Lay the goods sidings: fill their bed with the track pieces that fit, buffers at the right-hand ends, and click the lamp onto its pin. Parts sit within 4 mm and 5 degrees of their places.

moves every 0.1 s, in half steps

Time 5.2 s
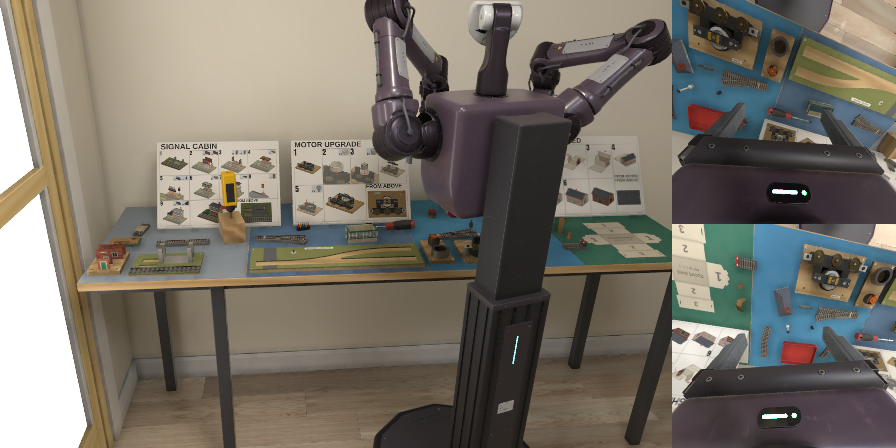C523 R660618686500600500406500465110e699531623 L572623665500600500407500464110e532515606

R500498497 L500498497
R500492497 L500492497
R498478496e498482503 L498480496e502484501
R498464496e499466504 L498466496e500468503
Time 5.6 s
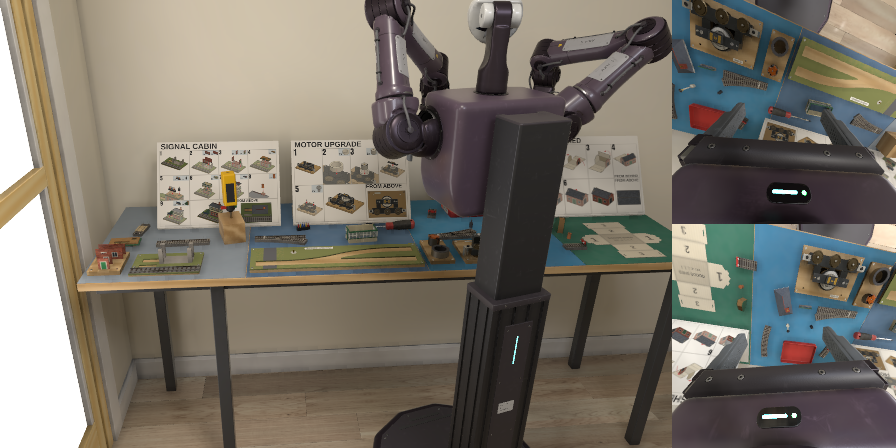C523 R660616686500600500406500465110e699529623 L572621665500600500407500464110e532513605

R498460496e499458504 L498460496e501460506
R500466497e500462507 L500466497e503464507
R500478497e500476507 L500480497e503478507
hold
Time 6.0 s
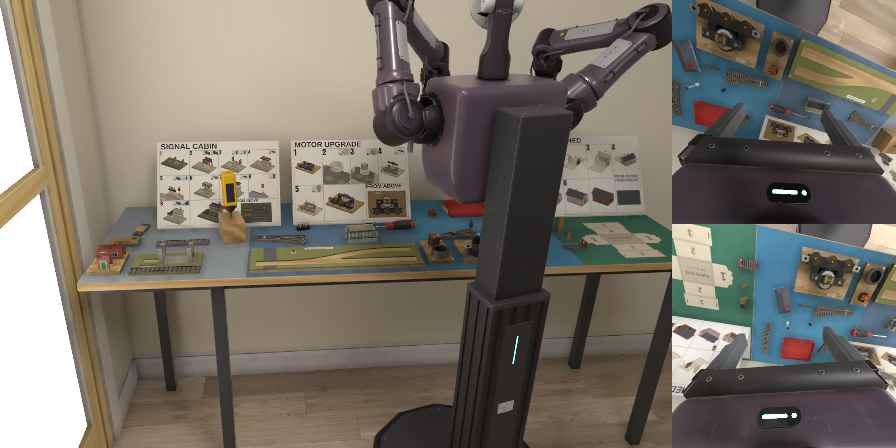C523 R660609686500600500406500465110e699522623 L572614665500600500407500464110e532506606

hold
hold
hold
hold
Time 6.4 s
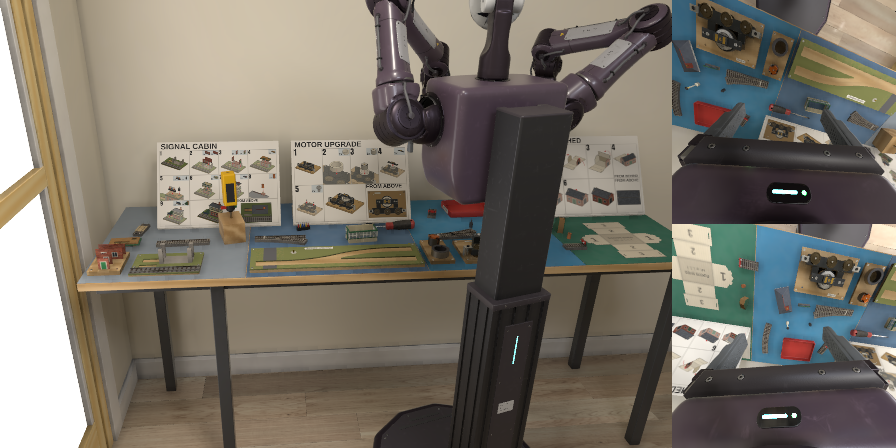C523 R660609686500600500406500465110e699522623 L572615665500600500407500464110e532506606

R500498497
R501500498502498501500
R503502502502496504500 L498498499
R508504506503492507500e514516500
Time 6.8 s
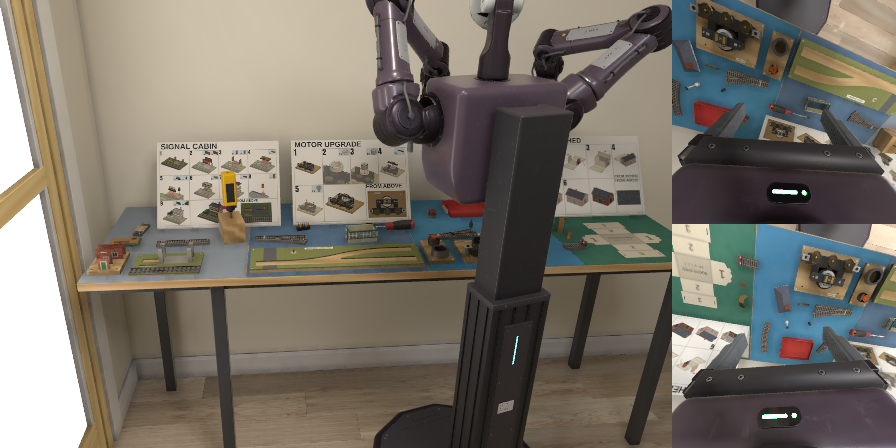C523 R661609687498600501407498462110e699523623 L572614665500600500407500464110e532506606

R511506508503488509500e520524499
R512510511504486512500e526532498
R514514512505482513500e528538498
R514520515507478515500e530542499
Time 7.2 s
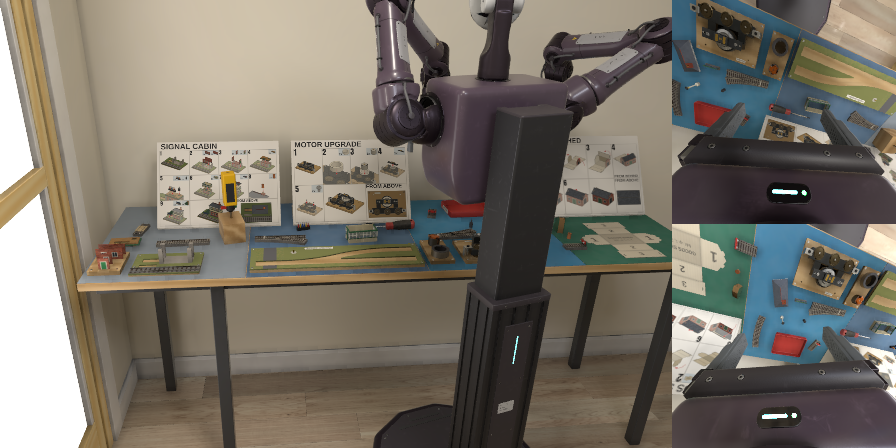C523 R663612690489599502412492453110e705529622 L572614665500600500407500464110e532506606

R511526515507474517500e530550502
R510532517509470518500e531558505
R506540516510466517500e530564509
R499548519512462518500e527568517
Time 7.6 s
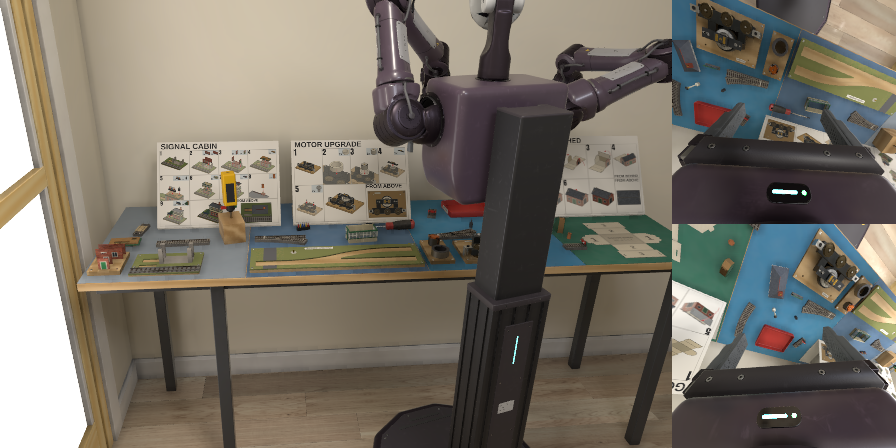C523 R666619694475597504427484434110e712542622 L572614665500600500407500464110e532506606

R492554519513458516500e523572523
R483558517514454515500e517572529
R471564517517448514500e512578535
R463566518518444513500e502572546
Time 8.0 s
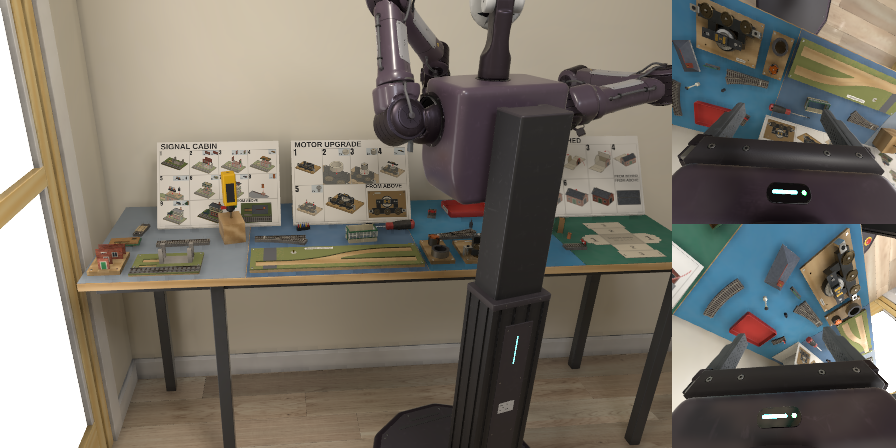C523 R661635699460592502462486408110e716558627 L572614665500600500407500464110e532506606

R456566518520440509500e496566551
R451568515521436505500e489562558
R445562516524434504500e481552562
R444560514523432502500e475546563
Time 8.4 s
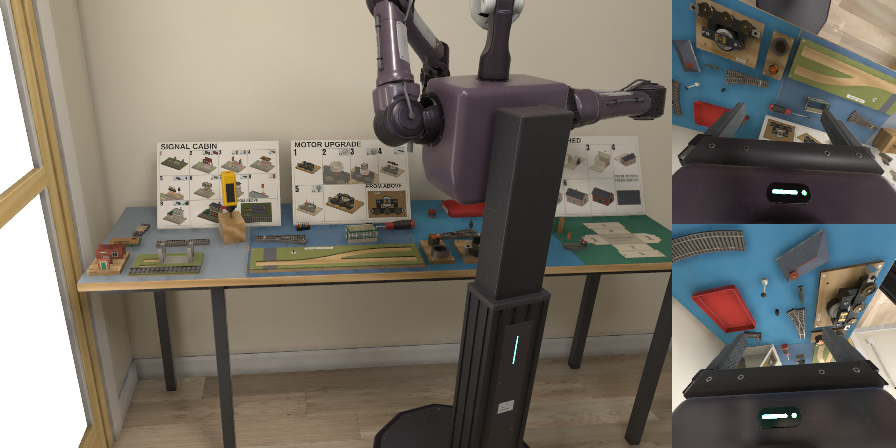C523 R650650704456590495511500401110e714571639 L572614665500600500407500464110e532506606

R448552515526430498500e468534568 Le505500503
R453548516525428496500e464522565
R459540520526426494500e459514569
R467536519524428490500e457502565
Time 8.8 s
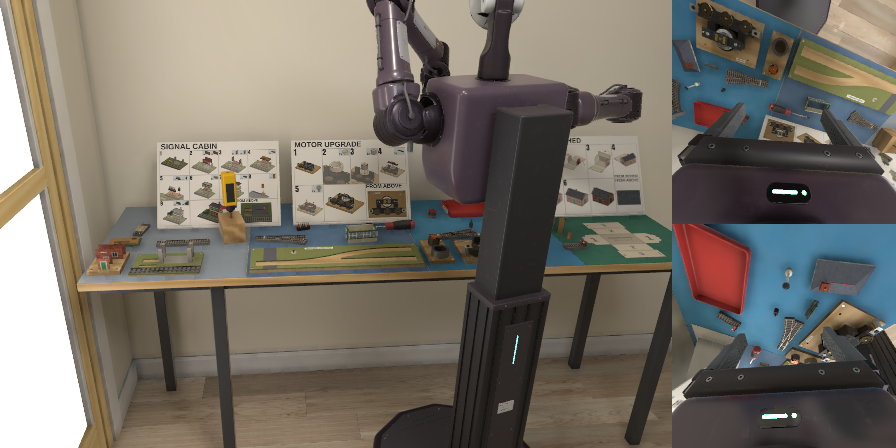C523 R642659707462592490556514418110e706576653 L572614665500600500407500464110e532506605

R477528523524432487500e456490557
R485520529523434484500e453488553
R495514528521438483500e457484548
R503506531519444484500e460480540
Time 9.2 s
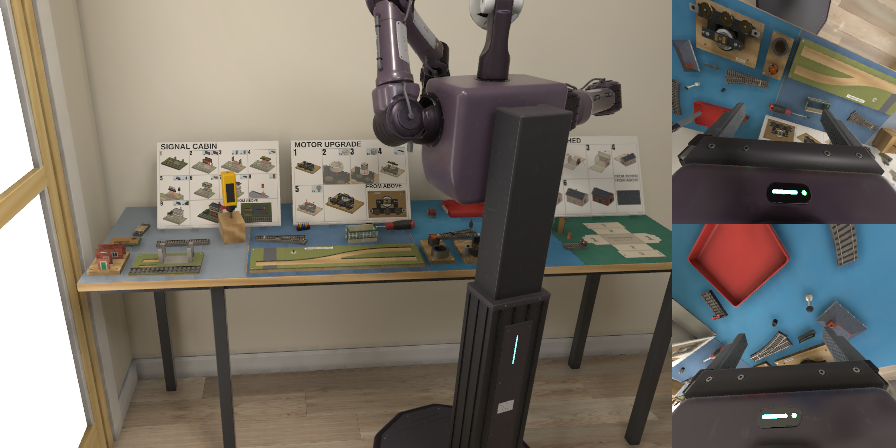C523 R638664715480597491592516464110e697573664 L572614665500600500407500464110e532506605

R509500533517450483500e463476535
R512496532514456483500e464474531
R511490530513462485500e466478525
R512490525510468485500e475480519
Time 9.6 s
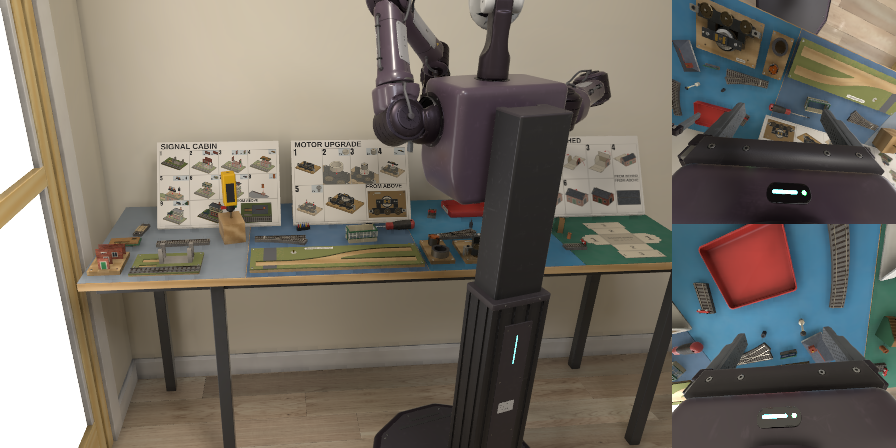C523 R641664722494600497600506497110e690568670 L572615665500600500407500464110e532506605

R512490521508474489500e477482516
R509490516506482492500
R506494509505490493500
hold
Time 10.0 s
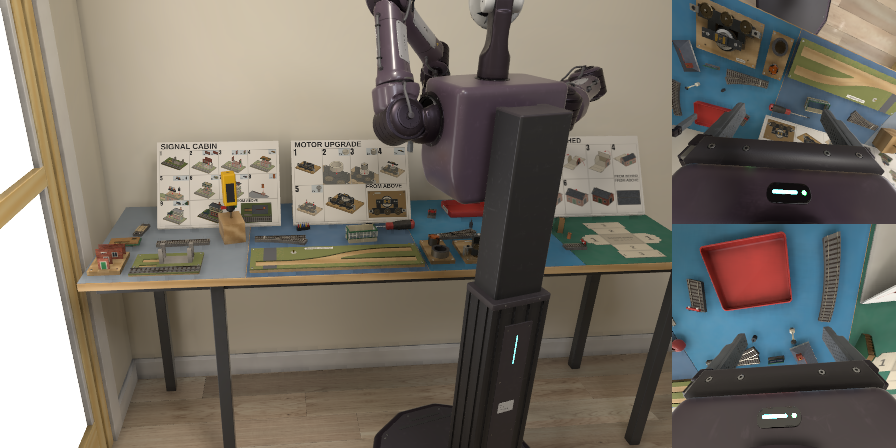C523 R643663726500600500600500509110e687565672 L572614665500600500407500464110e532505606

hold
R500496497500500500500
hold
R502498501500500500489 L495498497500496500500
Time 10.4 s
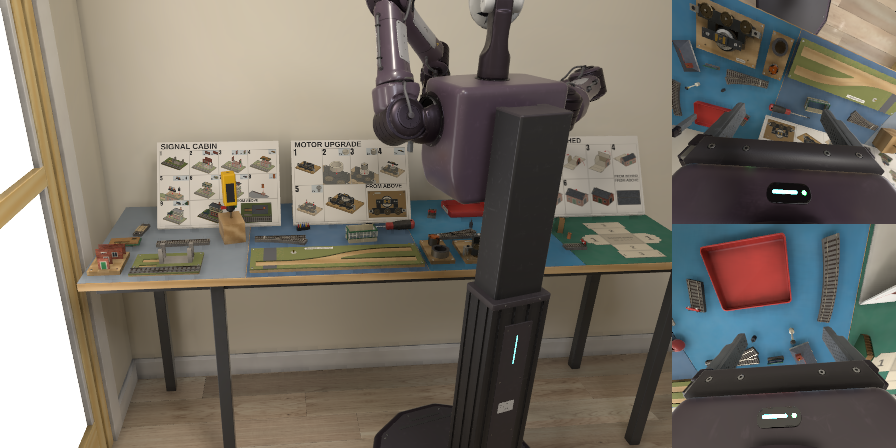C523 R643662726500600500600500509110e686565672 L572614665500600500407500464110e532505606

R510504517 L479498495500482500500
R524512536500500500468 L457500495500466500495e458510505
R544520555 L433500495500448500500e428520508
R561526560500500500460 L416500495500434500491e412528507
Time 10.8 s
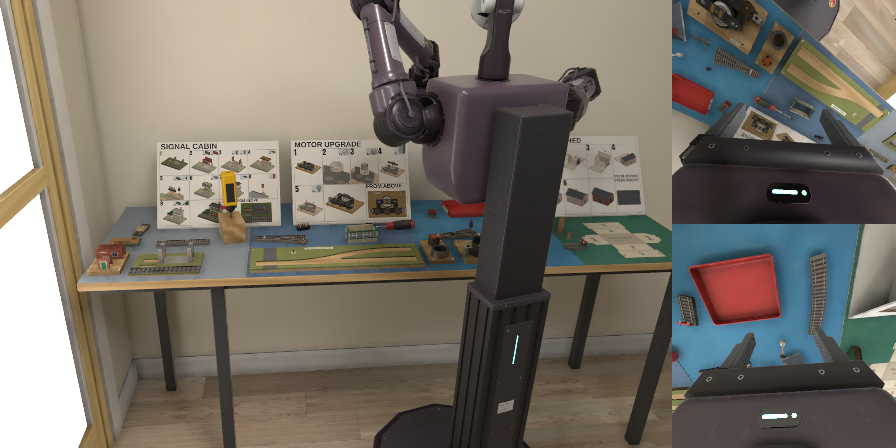C523 R651666736500600499600500509078e683567675 L561614664500600500422500437102e523507606

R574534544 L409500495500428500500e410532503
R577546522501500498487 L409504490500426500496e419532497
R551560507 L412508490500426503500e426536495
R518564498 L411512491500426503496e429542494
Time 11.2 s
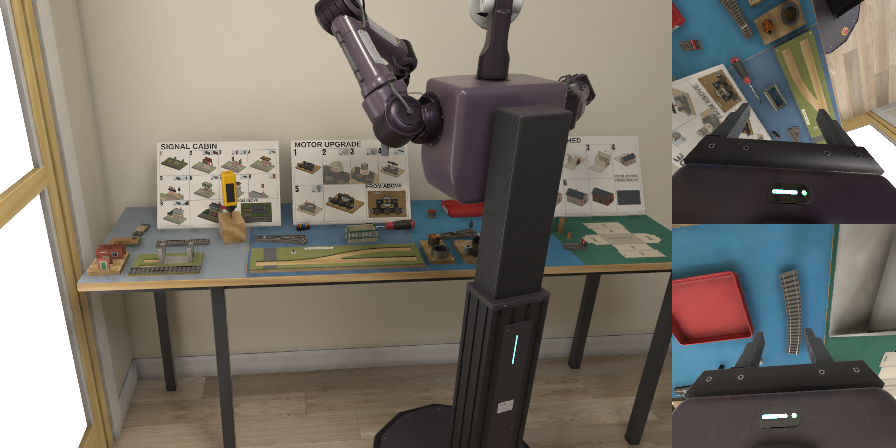C523 R664678741500600499600500509057e681572676 L542616663500600500468500405093e503514604

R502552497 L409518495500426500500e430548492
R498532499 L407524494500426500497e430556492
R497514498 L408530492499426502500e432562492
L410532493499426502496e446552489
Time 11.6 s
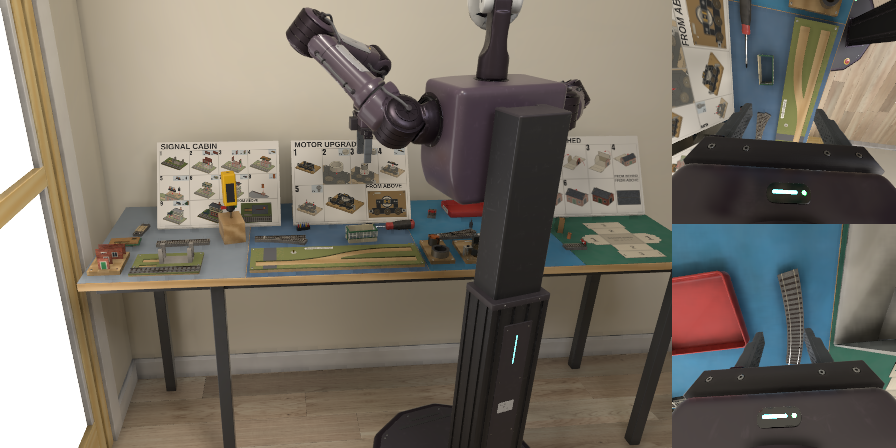C523 R663684741500600500600500509057e678576678 L521622663501600499525499403086e487526601

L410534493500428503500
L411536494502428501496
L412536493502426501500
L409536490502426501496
